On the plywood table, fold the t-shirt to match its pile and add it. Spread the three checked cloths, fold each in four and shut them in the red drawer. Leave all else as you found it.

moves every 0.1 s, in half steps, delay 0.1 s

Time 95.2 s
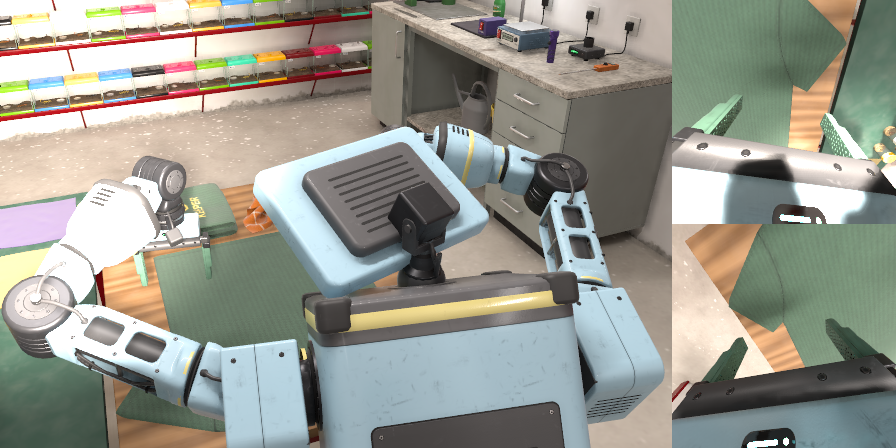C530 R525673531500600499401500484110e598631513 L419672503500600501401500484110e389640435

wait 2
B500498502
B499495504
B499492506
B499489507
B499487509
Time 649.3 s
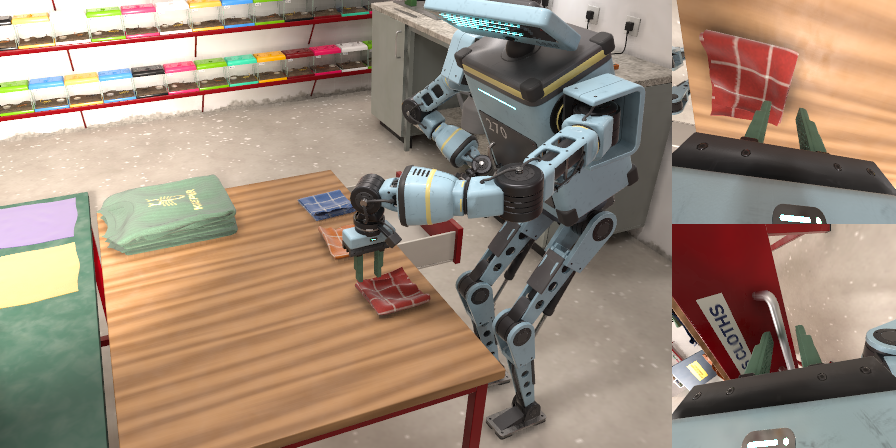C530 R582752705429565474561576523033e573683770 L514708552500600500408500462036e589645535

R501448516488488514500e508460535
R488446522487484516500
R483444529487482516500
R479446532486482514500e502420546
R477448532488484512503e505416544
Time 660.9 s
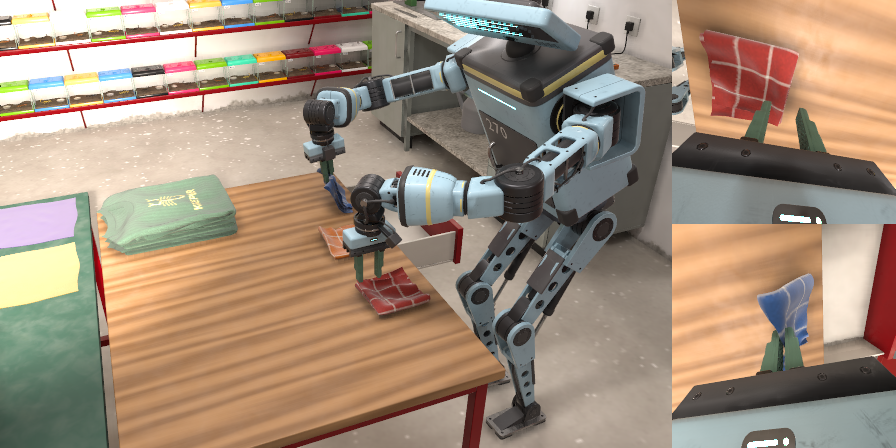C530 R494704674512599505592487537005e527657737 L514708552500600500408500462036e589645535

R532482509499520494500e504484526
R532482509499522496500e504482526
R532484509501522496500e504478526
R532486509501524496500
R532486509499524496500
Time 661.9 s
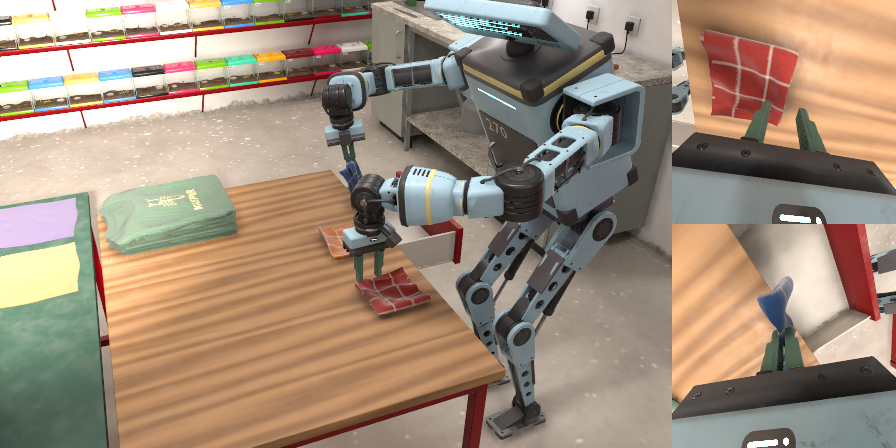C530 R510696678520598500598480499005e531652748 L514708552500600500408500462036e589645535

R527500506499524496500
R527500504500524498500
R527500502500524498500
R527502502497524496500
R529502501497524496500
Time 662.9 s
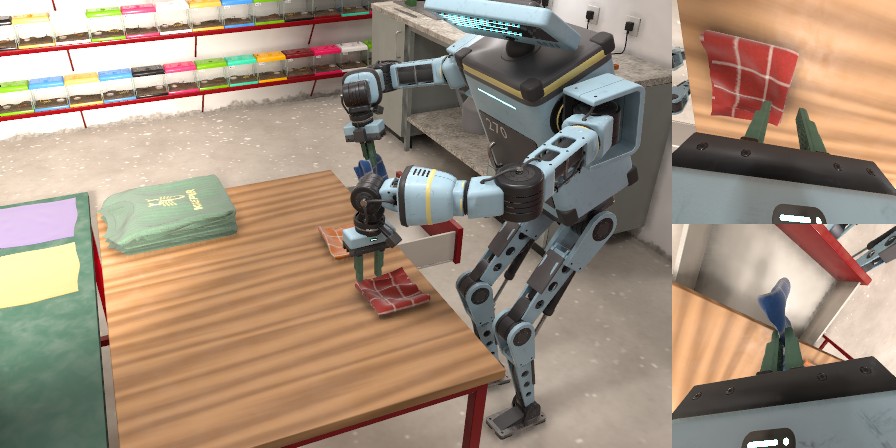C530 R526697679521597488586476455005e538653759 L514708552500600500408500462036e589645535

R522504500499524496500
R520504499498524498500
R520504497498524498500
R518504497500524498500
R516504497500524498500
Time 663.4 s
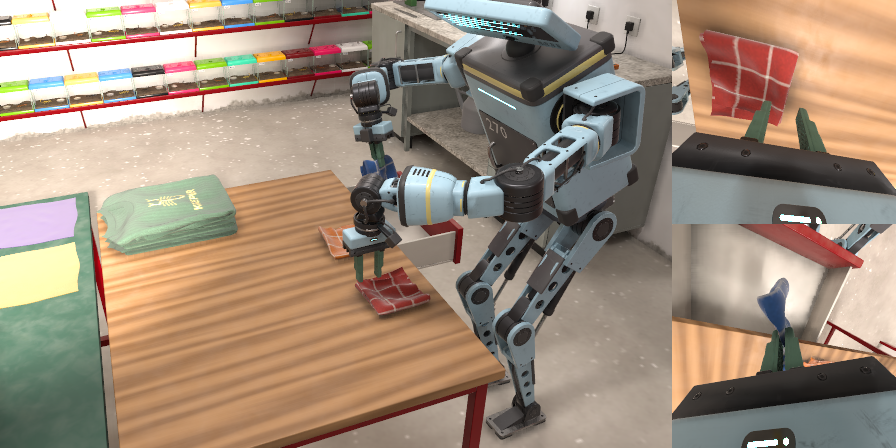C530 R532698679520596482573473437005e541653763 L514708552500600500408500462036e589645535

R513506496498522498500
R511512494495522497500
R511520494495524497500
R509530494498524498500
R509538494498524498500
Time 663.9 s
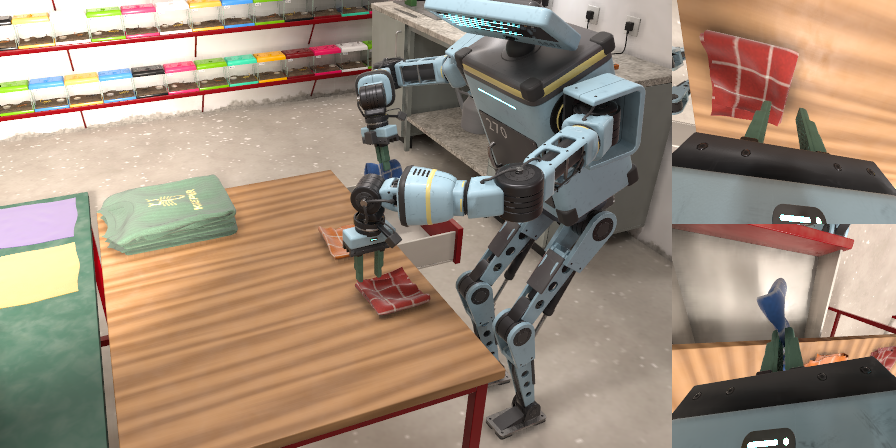C530 R535701677517596476557471423005e544654766 L514708552500600500408500462036e589645535

R509548492495524497500
R509554492495522497500
R507556493496522499500
R505552493496520499500
R503542493498516498500
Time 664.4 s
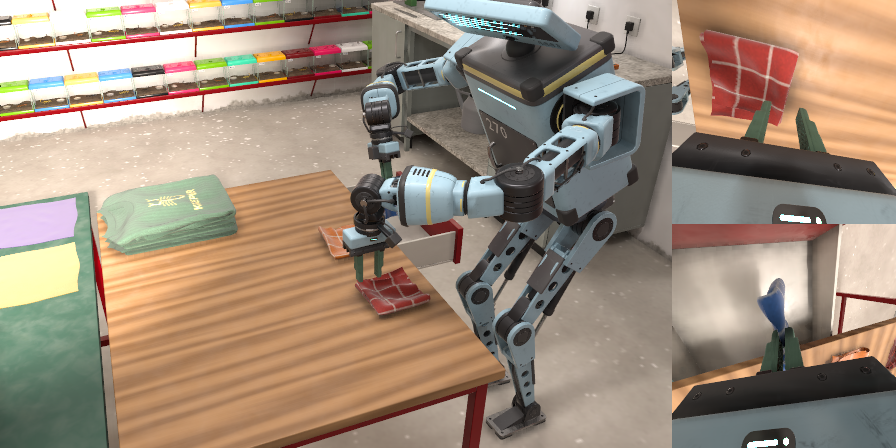C530 R537715676514594470539467414005e547659767 L514708552500600500408500462036e589645535

R501528496498512498500
R500514498
hold
hold
hold
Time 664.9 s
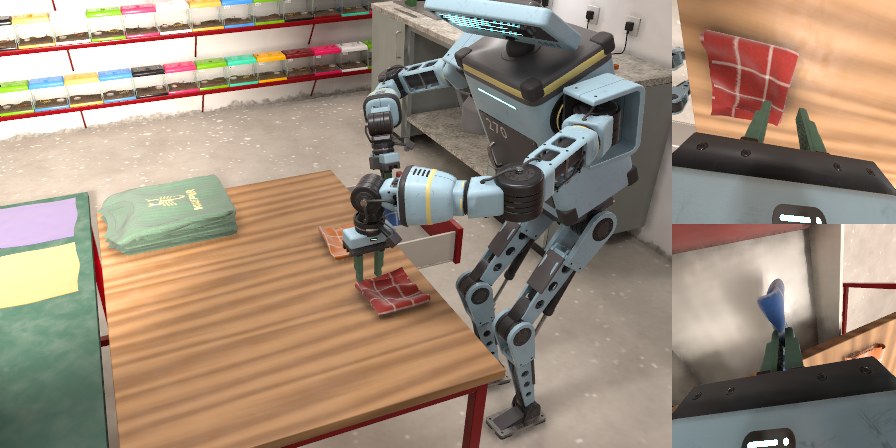C530 R538720675512594468533465412005e548661767 L514708552500600500408500462036e589645535

hold
hold
hold
hold
R500506500
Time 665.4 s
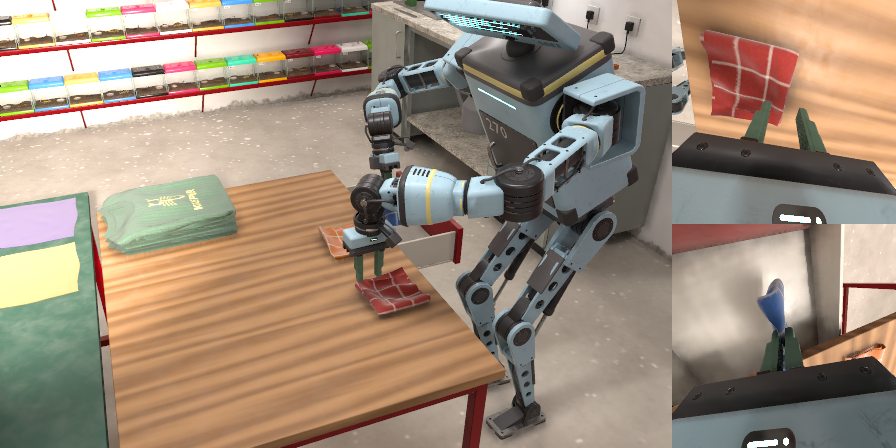C530 R538720675512594468533466412005e548661767 L514708552500600500408500462036e589645535

R500514500498502500500
R500522500496502499500
R500526500493500497500
R500528500493500497500
R498532502493500497500
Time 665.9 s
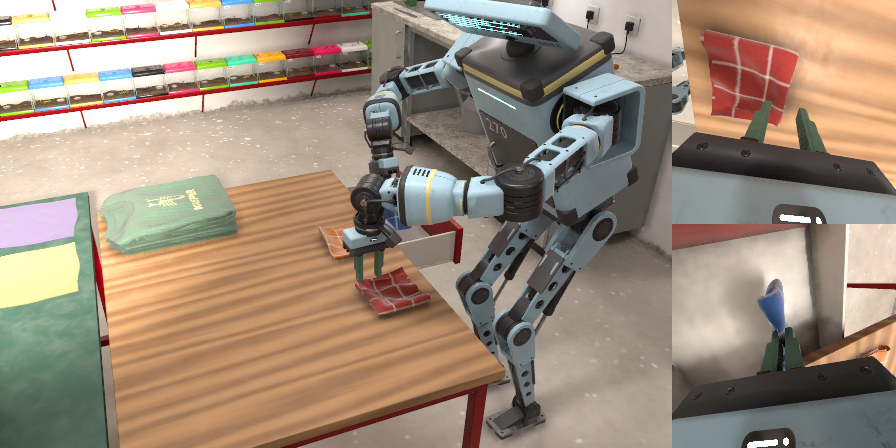C530 R538725675513593465532462413005e549662768 L514708552500600500408500462036e589645535

R498532502493500497500
R498530502493500497500
R498528502492500499500
R499530504491500497500
R497530509493502497500
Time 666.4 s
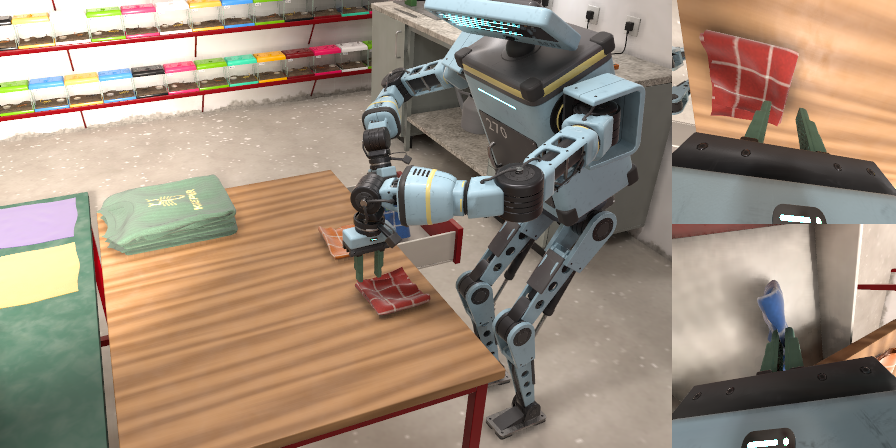C530 R537735676516589458531455416005e552665769 L514708552500600500408500462036e589645535

R496528511493502497500
R492528513493500497500
R492528515493500497500
R492526515498500500500
R491526518
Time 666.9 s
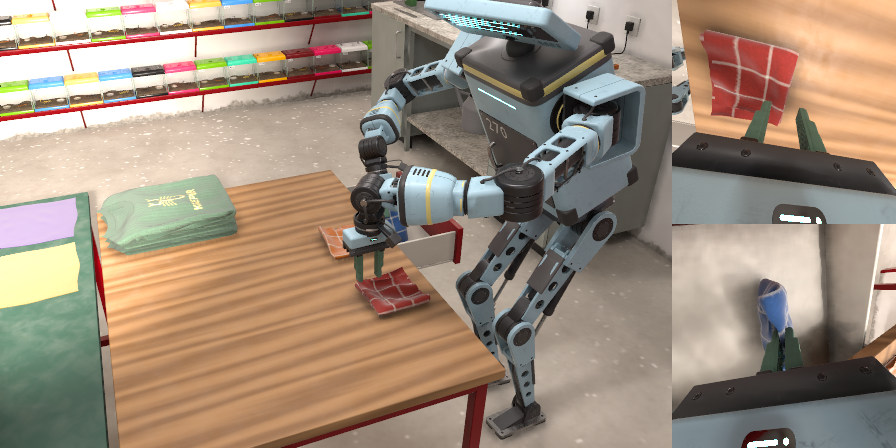C530 R536742679517587454530451418005e555666770 L514708552500600500408500462036e589645535

R489526518504500501500
R489526518
R488526516506500501500
R487528516509500503500
R485530517513500506500
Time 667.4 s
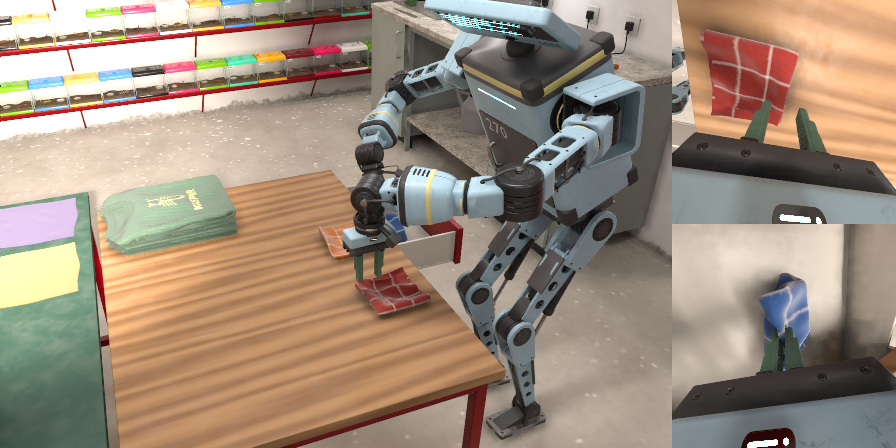C530 R532750684516589458531455416005e555667769 L514708552500600500408500462036e589645535

R485530519515502508500
R487528516517502507500
R488526512519500507500
R489522510521500507500
R491518510519502507500
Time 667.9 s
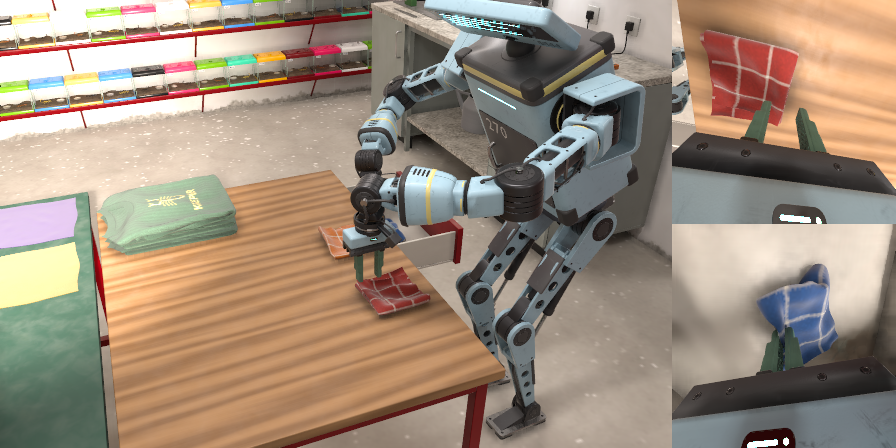C530 R529757688510596474533472410005e553671766 L514708552500600500408500462036e589645535

R495512507515502508500
R497508505511500504500
R498504502507500503500
R498502500502500502500
hold
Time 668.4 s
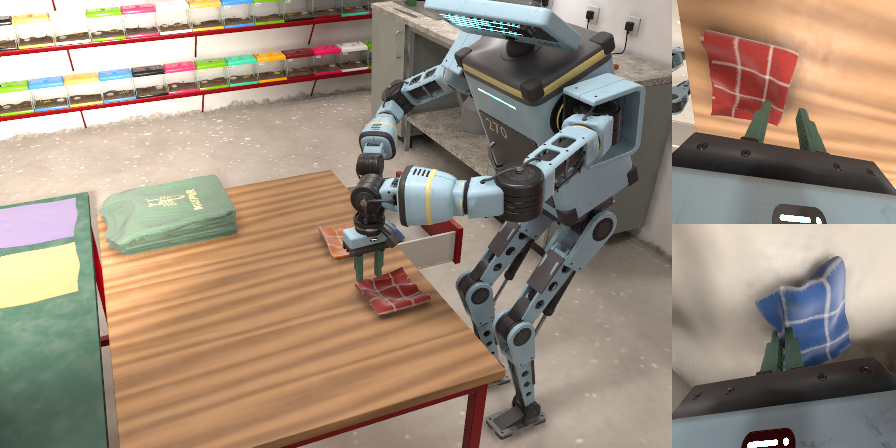C530 R528759689506598482534481408005e552673763 L514708552500600500408500462036e589645535

hold
R497500507504500501500
R496500513506500501500
R497500509504500501500
hold
hold
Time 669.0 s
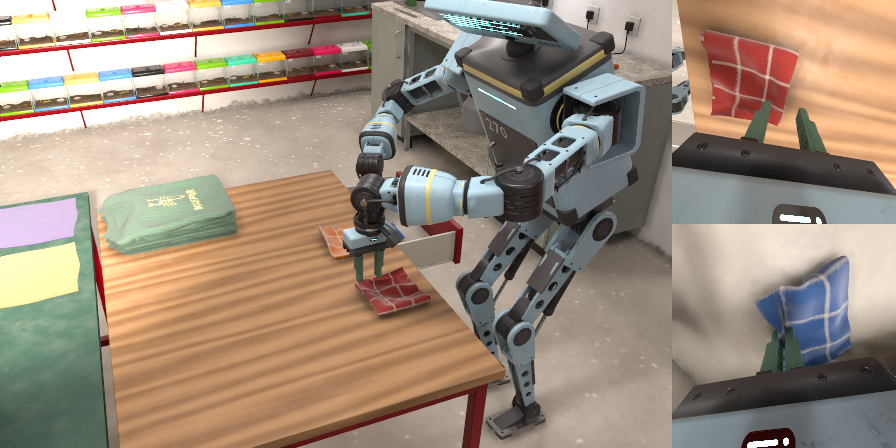C530 R528759691506599485534484408005e552672764 L514708552500600500408500462036e589645535

R498500502502500502510
R497500505504500501519
R497498509509500503500
R494498515511502502510
R491500522513502504500
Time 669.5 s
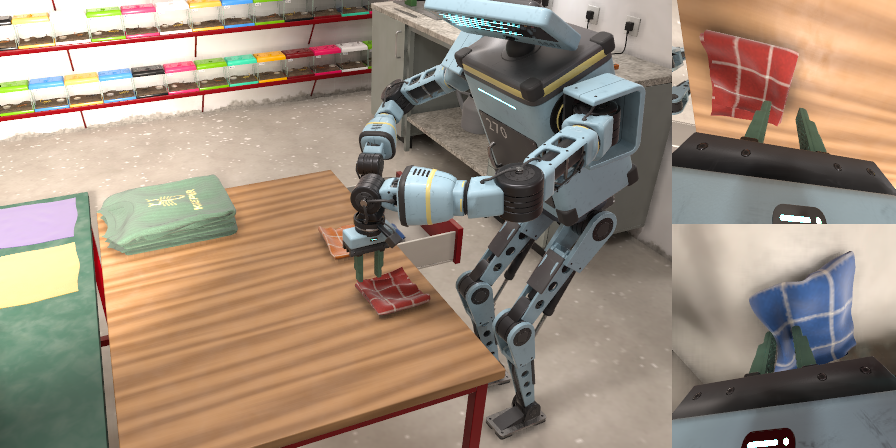C530 R527759692504599489535489407031e552672763 L514708552500600500408500462036e589645535

R488500528515500506500
R491500532513500504500e495488505
R489502532507500503500
R489500532504500501500
R493496532502500502500
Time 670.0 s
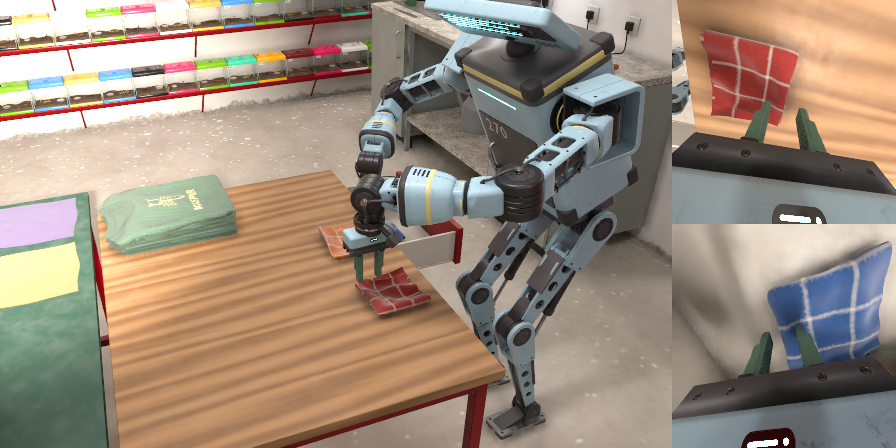C530 R524759700501600499535499406034e551670765 L514708552500600500408500462036e589645535

R496488525
R500480514
R503474506
R506472499
R508468497
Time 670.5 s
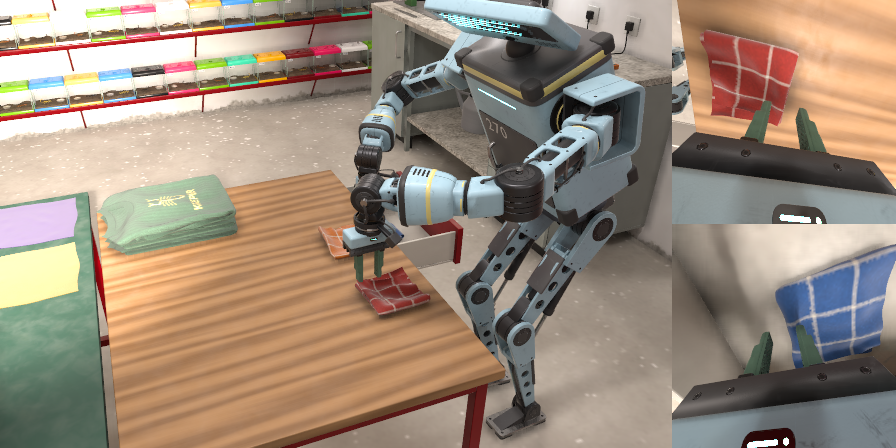C530 R524755705500600500534500406034e553666768 L514708552500600500408500462036e589645535

R508466497502500500503
R507466495
R507468493
R505470493
R505472491500498500500
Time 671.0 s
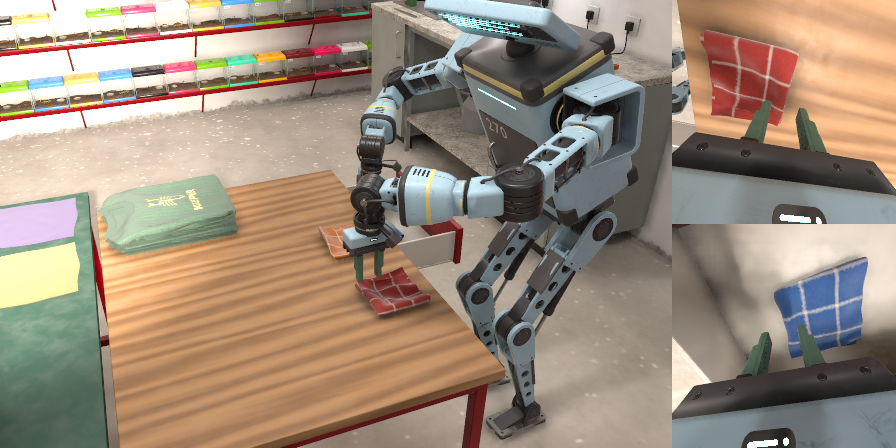C530 R526745703500600500535500406037e552663770 L514708552500600500408500462036e589645535

R507472491
R506472489
R506472487
R506472485500498500500
R508472485
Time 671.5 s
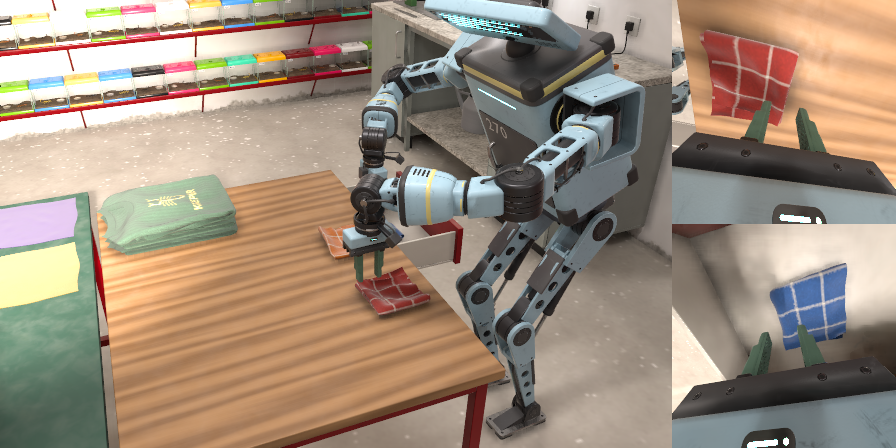C530 R527738701500600500535500406037e552661770 L514708552500600500408500462036e589645535

R508472485500498500503
R507474483
R507474483
R507476483500498498500
R505478483
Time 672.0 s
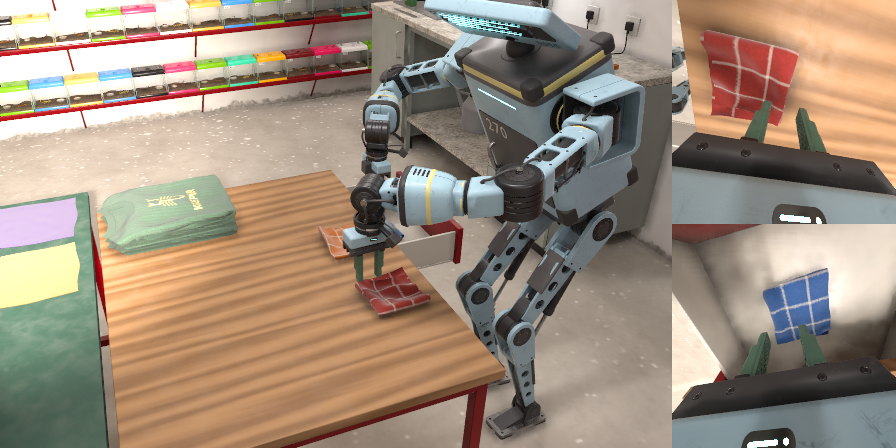C530 R529730696500600500537500407040e549661768 L514708552500600500408500462036e589645535

R506482485
R505488491
R501494496
hold
hold
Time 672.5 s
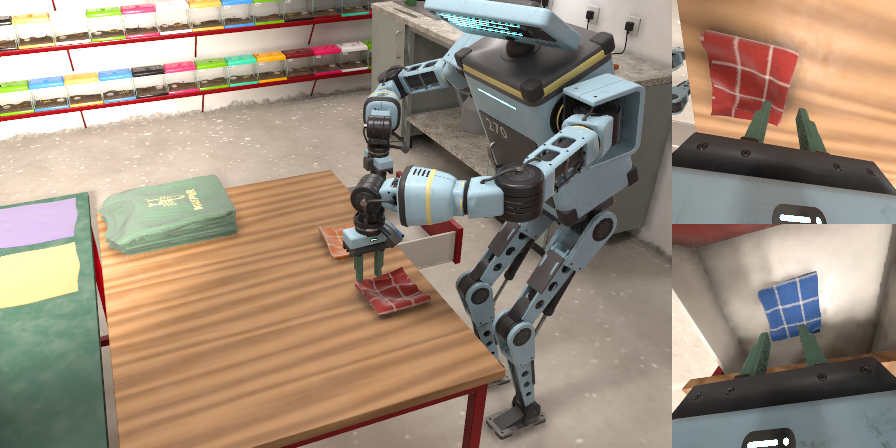C530 R530726693500600500538500407040e548661767 L514708552500600500408500462036e589645535

R504510499500500500503e498496500
R510522500500500500506
R516534499
R520544499500500500505
R520548499
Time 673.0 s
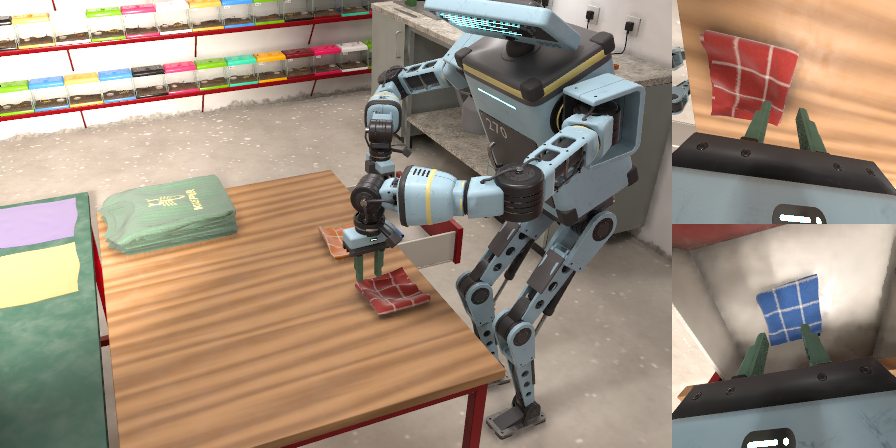C530 R533732693500600500538500407051e549663767 L514708552500600500408500462036e589645535

R518550499500500500505
R518552497
R516552497
R512552496498500502500
R510554498499500504504
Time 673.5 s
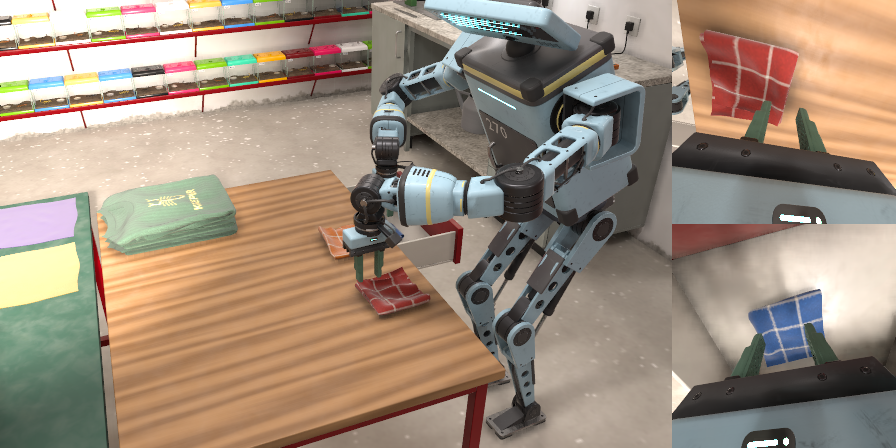C530 R538746692500600500538500407056e551670765 L514708552500600500408500462036e589645535

R508552499
R504548497498500502500
R502538500498500502500
R500526500499500504500
R500514500
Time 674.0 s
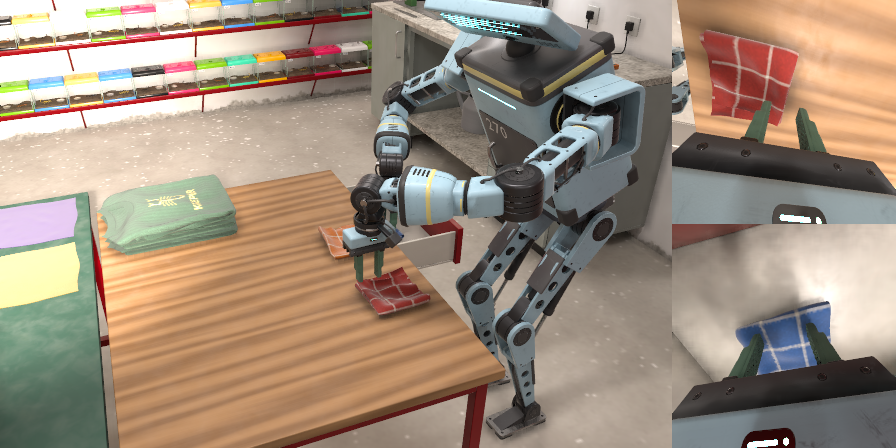C530 R539758692498600499538500407060e553675763 L514708552500600500408500462036e589645535

hold
hold
hold
R500504500
R500506500
R500508500
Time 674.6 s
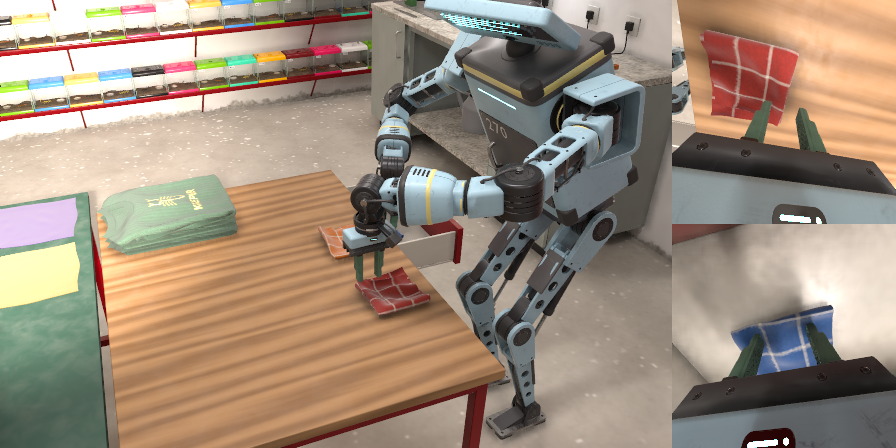C530 R539760692497600499538500407060e554676762 L514708552500600500408500462036e589645535

R500506500
R500506500
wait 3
R496504499
R489504498498500502500
R483504495499500504500e493498495
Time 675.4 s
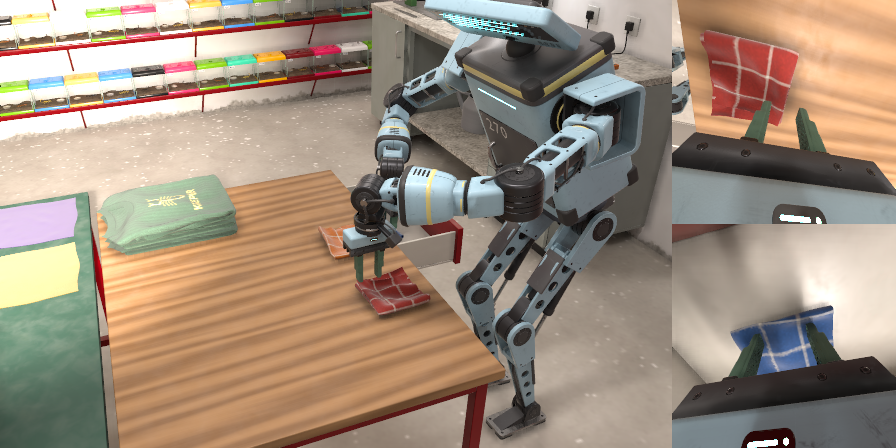C530 R539760691497600498538500407060e553676762 L514708552500600500408500462036e589645535

R479502493499500504500
R474502490499500506500
R474502490499502506500
R474502490497502507500
R472502490497502507500
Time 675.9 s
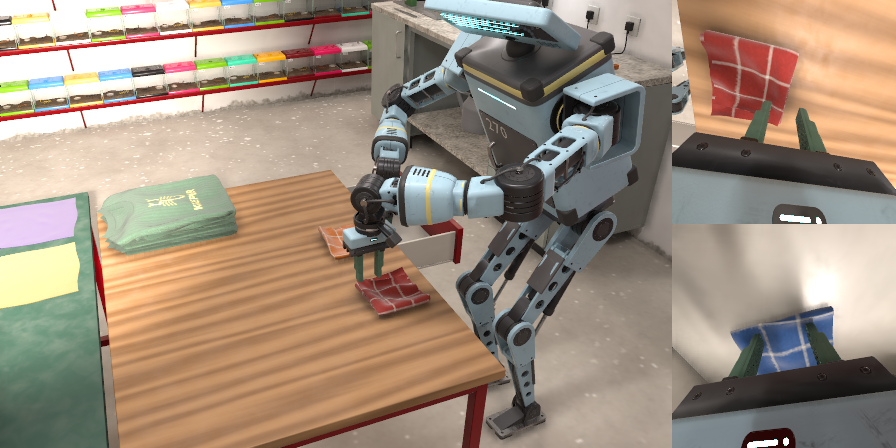C530 R533760689492600497537500407060e552676761 L514708552500600500408500462036e589645535

R474502490497502507500
R474502490499502506500
R474502492499502506500
R476502492499502504500
R481502493498502502500
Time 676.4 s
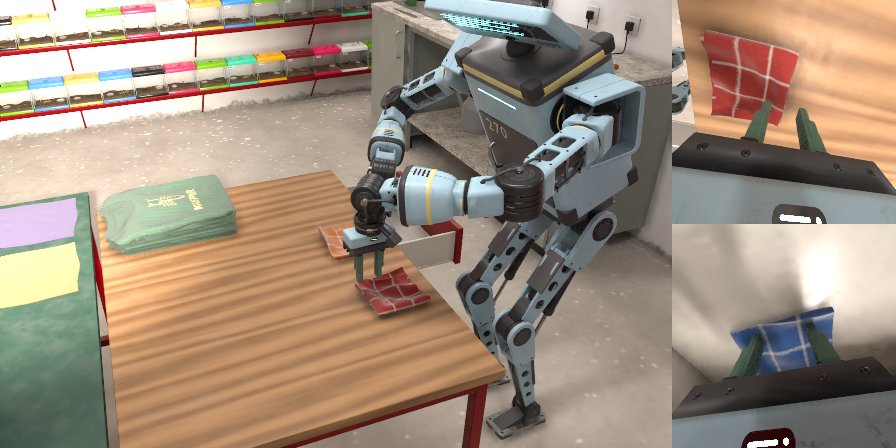C530 R526760687487599495535500407060e551677759 L514708552500600500408500462036e589645535

R487502494498502502500
R493502497
hold
R498502500
hold
R500500500
R502490500
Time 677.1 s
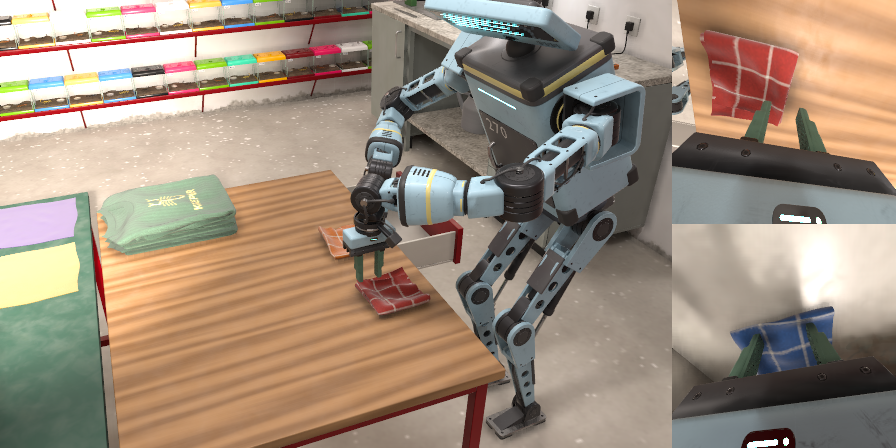C530 R524760686486599494534500406060e550677758 L514708552500600500408500462036e589645535

R502478502500500500497
R507462503502500500500
R515450504502500498500
R521444507503500493500e492470515
R525442506503500491497
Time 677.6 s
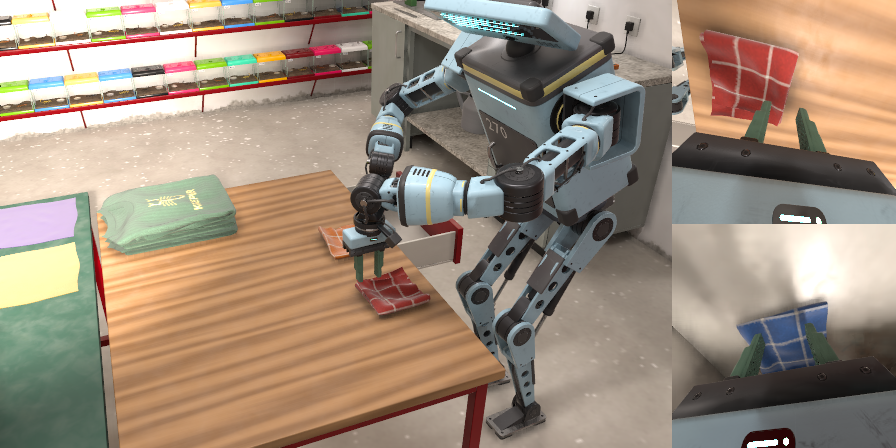C530 R526751687487599495534500406057e550672761 L514708552500600500408500462036e589645535

R525442504503498491500
R523442502503498491500
R518440499505496491500
R515440495505492491497
R513442492503490493500
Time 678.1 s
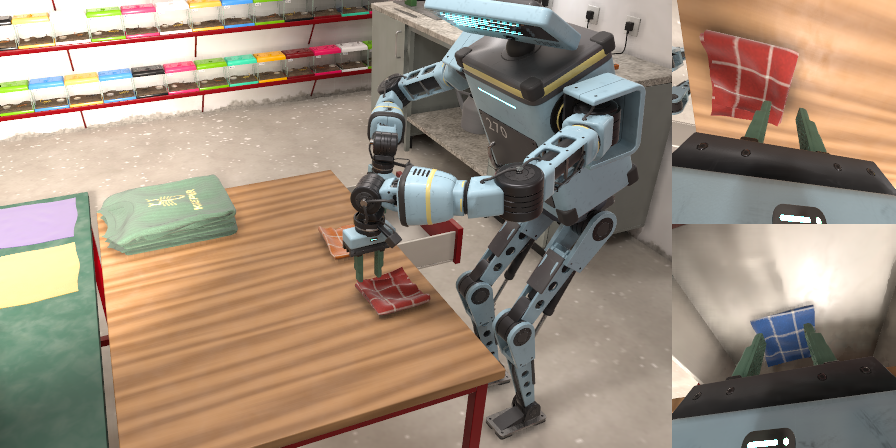C530 R532735687495600498537500407051e547666763 L514708552500600500408500462036e589645535

R512446490503492493500
R509458490503494493500
R505470493503496495500
R503484495502498498500
hold
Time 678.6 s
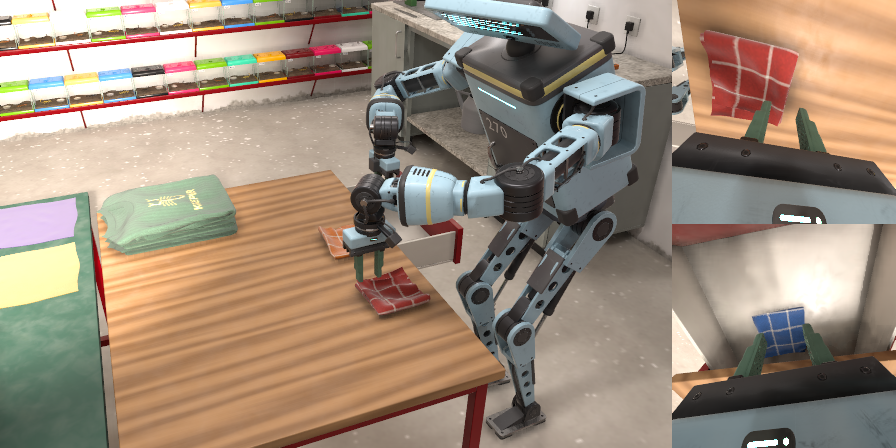C530 R534723685499600500543501410051e545664761 L514708552500600500408500462036e589645535

R500500500
hold
R498498500
R497492492500494500500
R493482485500488500500
R489470473500482500500
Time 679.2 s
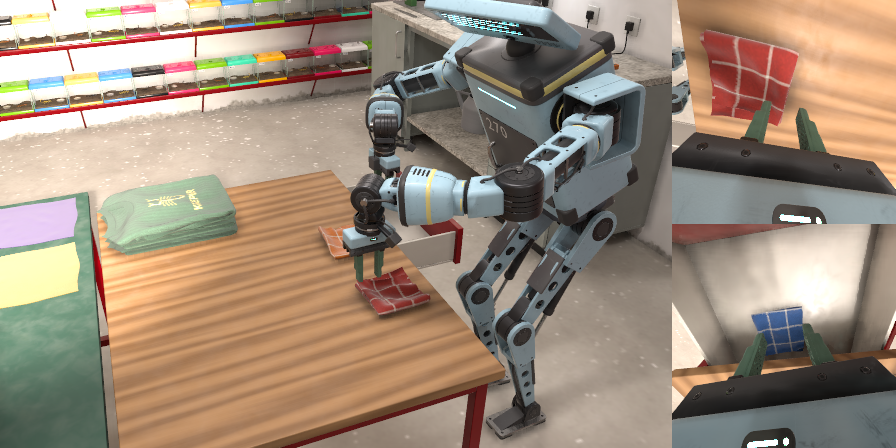C530 R533721683500600500547500412051e543664760 L514708552500600500408500462036e589645535

R486460466500478498500e470490468
R483456460500474500500
R481460459500472500500
R481468459500470500500
R481476459502470500500
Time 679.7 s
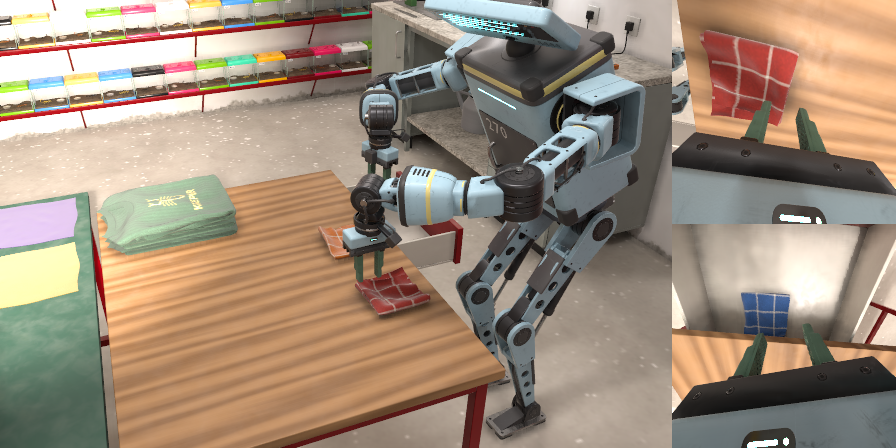C530 R529710673500600500567500426051e535662750 L514708552500600500408500462036e589645535

R479484457500472500500
R479490457500472500500
R479492459500470500500
R479492459500470500500
R479492459500472500500
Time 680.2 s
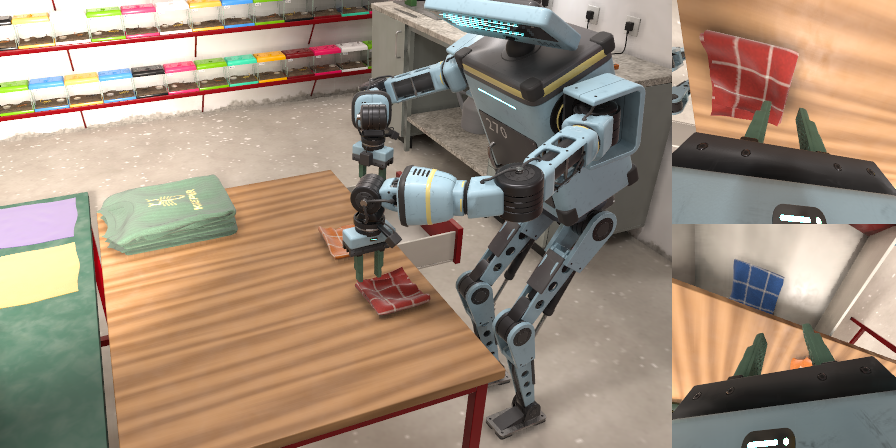C530 R523707663500600500583500445051e531662740 L514708552500600500408500462036e589645535

R477494459500472502500
R477494457500472502500
R477494457500470500500
R477496457500470500500
R474496456500472500500
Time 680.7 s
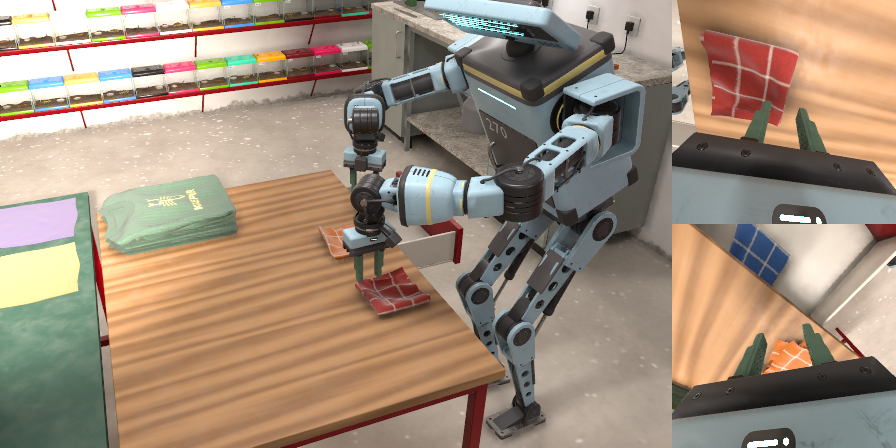C530 R516706650500600500596500472051e526660726 L514708552500600500408500462036e589645535

R472498454500472500500
R472498454500470500500
R472498452500470500500
R469498450498472502500
R467504449498472502500
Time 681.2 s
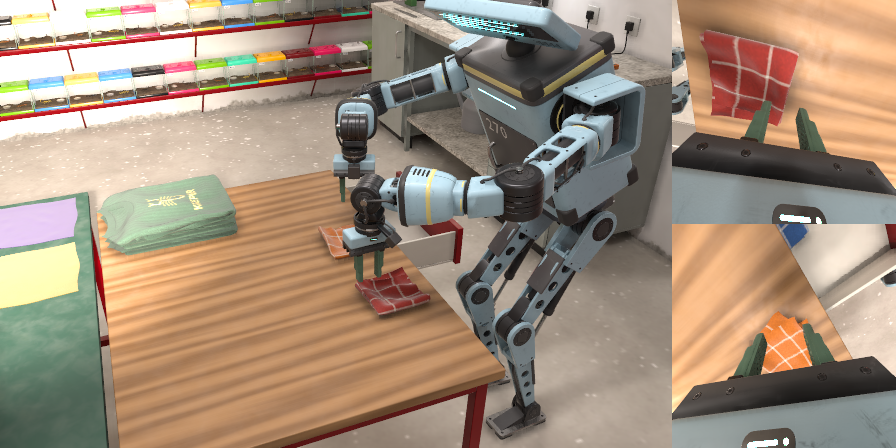C530 R508705637500600500600500500051e524658712 L514708552500600500408500462036e589645535

R465508447500472500500
R462512443500472500500
R460518442500472500500
R460522442500472502500
R463522445498474502500
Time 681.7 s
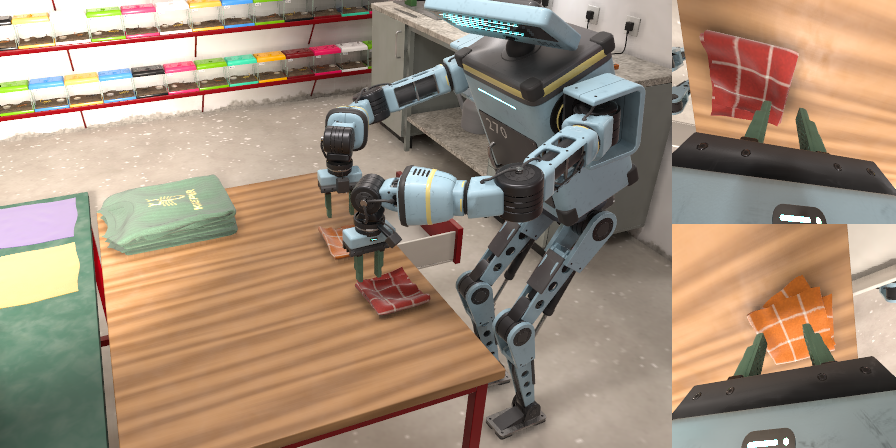C530 R498709622501600501597499526051e525655694 L514708552500600500408500462036e589645535

R470518456498480500500
R479512471500488500500
R489506486500494502500
hold
hold
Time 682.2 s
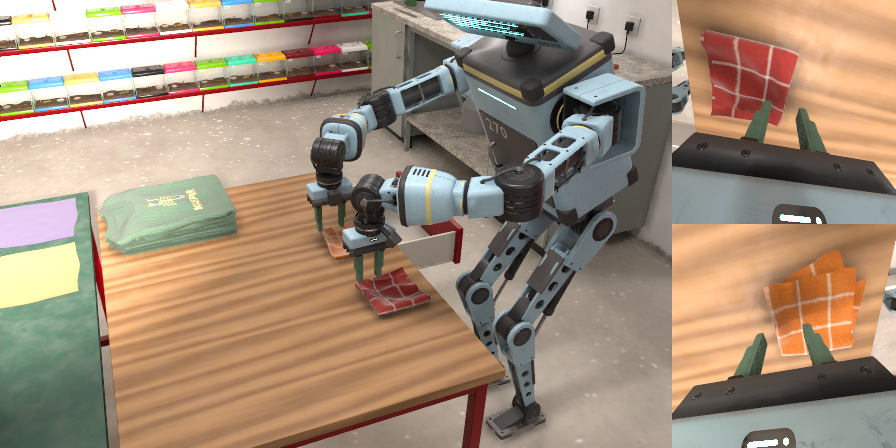C530 R493712615500600500593500537051e527654684 L514708552500600500408500462036e589645535

R505500505500506500500
R512500512500512500500
R520498521500518500500e490504536
R525498526500524500500e489504542
R527498530500528500500
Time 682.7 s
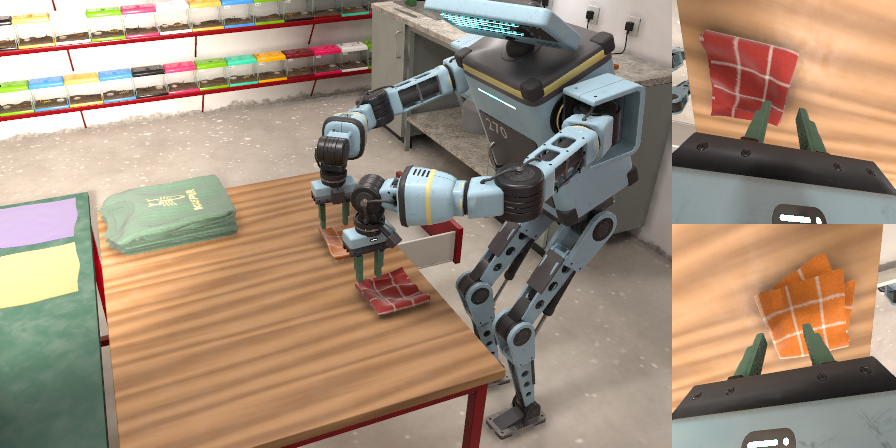C530 R497712619500600500597500524051e525655691 L514708552500600500408500462036e589645535

R529498530500528500500
R527498530500530500500
R525500530500530498500
R525500528500530498500
R525500526500530500500
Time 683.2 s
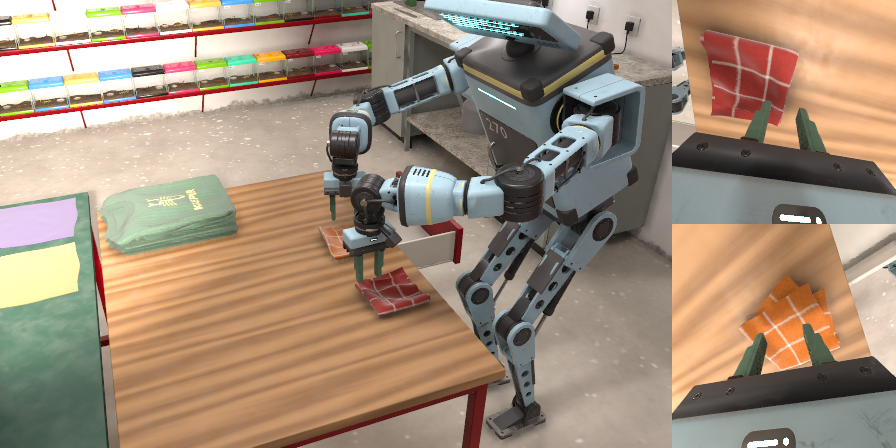C530 R504712627500600500600500496051e524659701 L514708552500600500408500462036e589645535

R522502525500530500500
R520504525500530498500
R520510525500528498500
R520514523500528500500
R517516519500528500500
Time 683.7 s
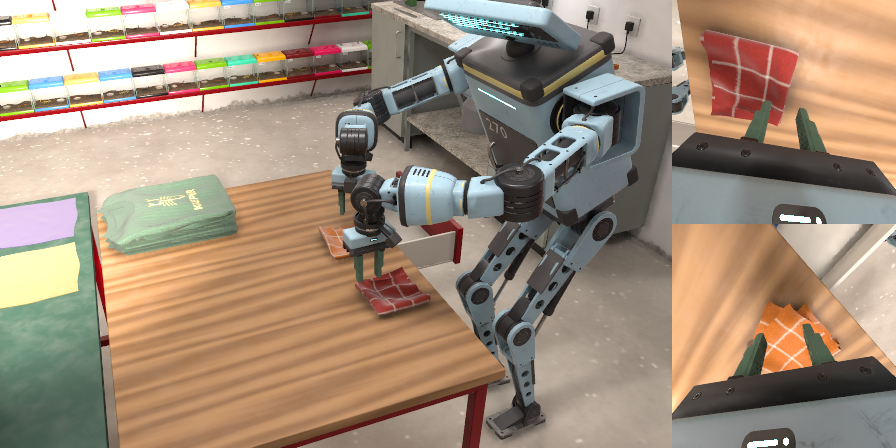C530 R510713634500600500595500469051e525663709 L514708552500600500408500462036e589645535

R513516518500526500500
R511514514500520500500
R508512509500514500500
hold
R502502502
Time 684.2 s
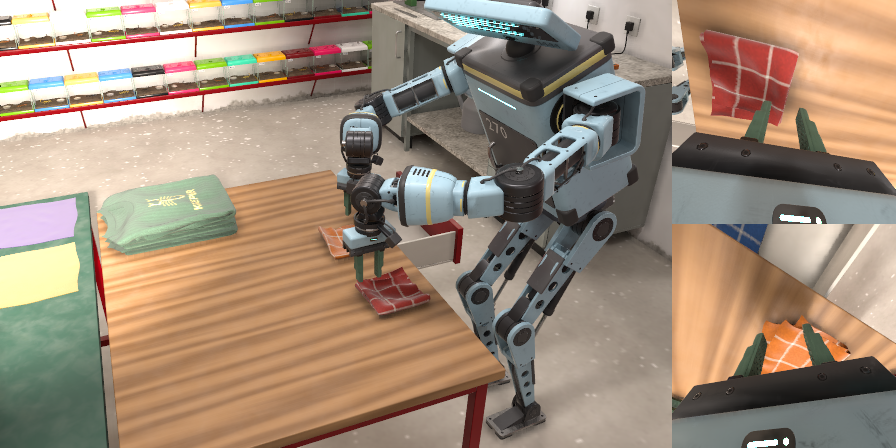C530 R513717637500600500588500453051e527666713 L514708552500600500408500462036e589645535

hold
hold
R500506500e498496500
R500512500500500498500
R500516500
R500520500
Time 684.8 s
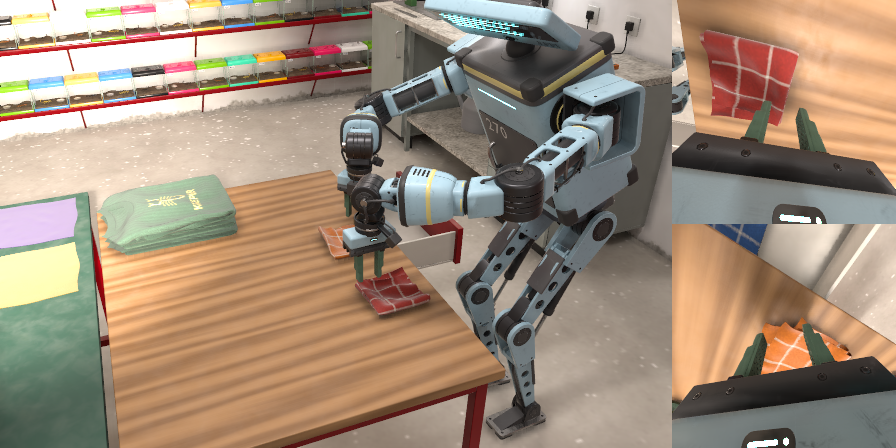C530 R513718637501600500589499453051e527666713 L514708552500600500408500462036e589645535

R500522500500500498500
R500522500
R500522498
R500522500
R500520500
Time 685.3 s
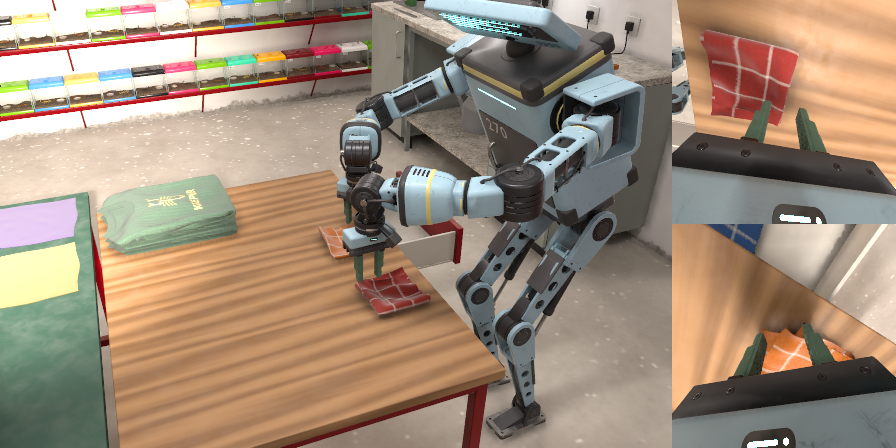C530 R513724637502600500589498454051e528669713 L514708552500600500408500462036e589645535

R500514500
R500506500
hold
R500506500
hold
R500506500500500500494
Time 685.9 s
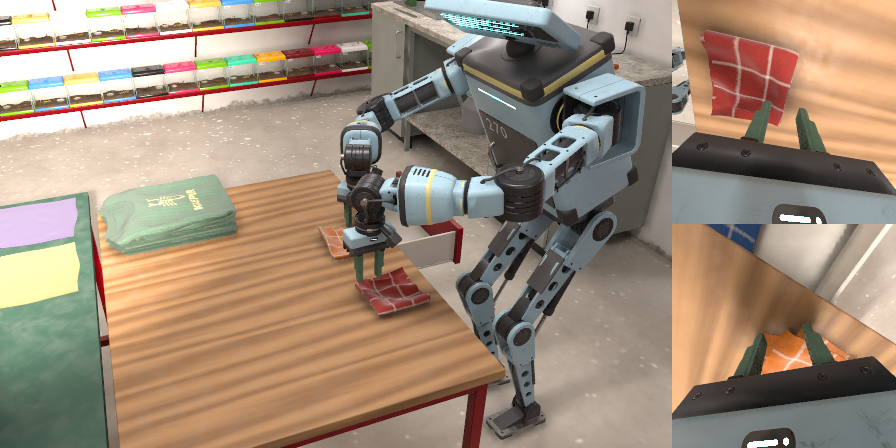C530 R513726637501600499589498453051e528669713 L514708552500600500408500462036e589645535

hold
hold
hold
R500506502500500500495
hold
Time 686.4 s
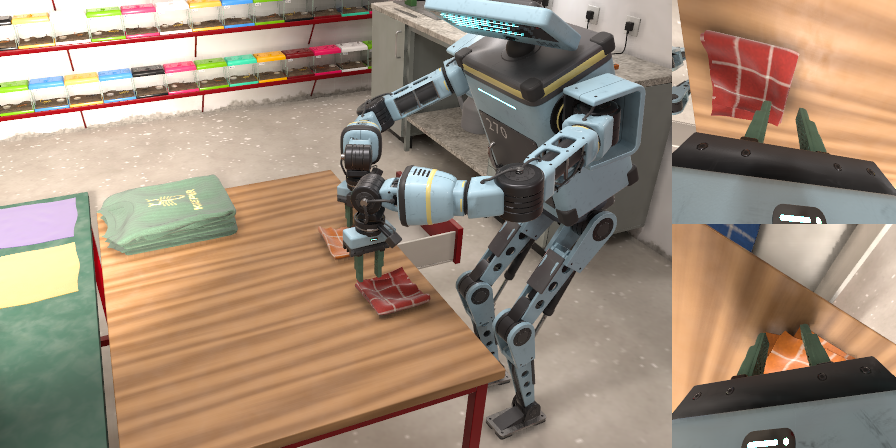C530 R513726637501600499589498454040e528670713 L514708552500600500408500462036e589645535

hold
R500506502502500500495
hold
hold
R498506502500500500494
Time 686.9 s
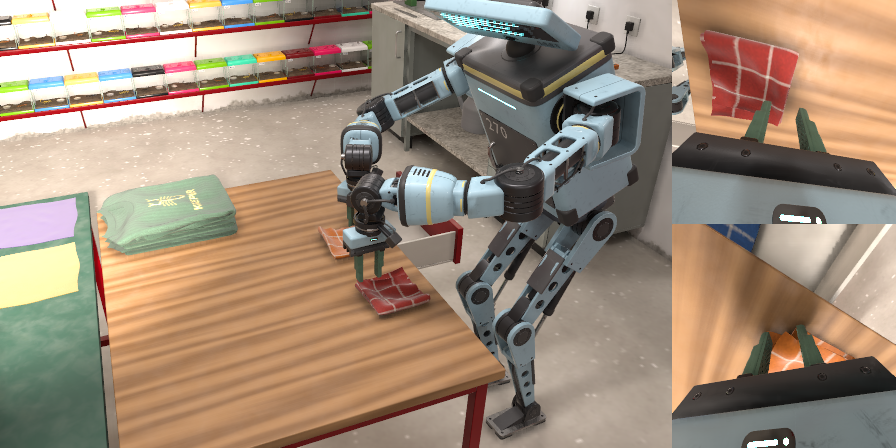C530 R513726637501600499589498454036e528670713 L514708552500600500408500462036e589645535

hold
hold
R498506502502500500496
hold
hold
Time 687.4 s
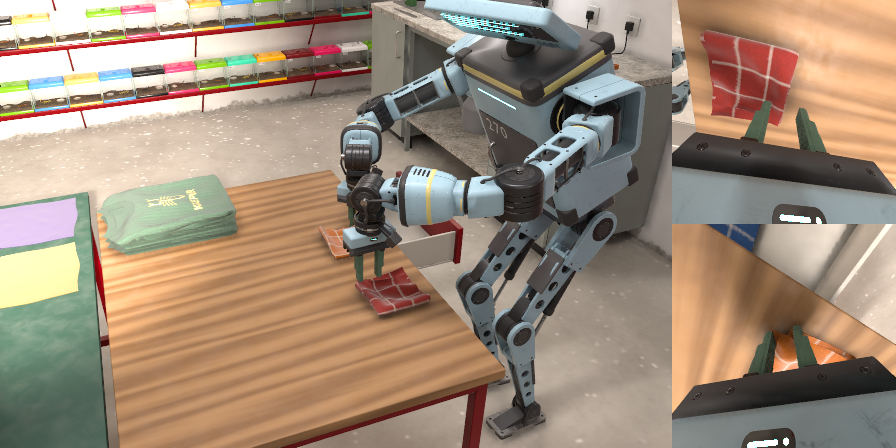C530 R513726637501600499589498454026e528670713 L514708552500600500408500462036e589645535

R500506502500502500494
hold
R500506502502500500500
R500506502502500500495
hold
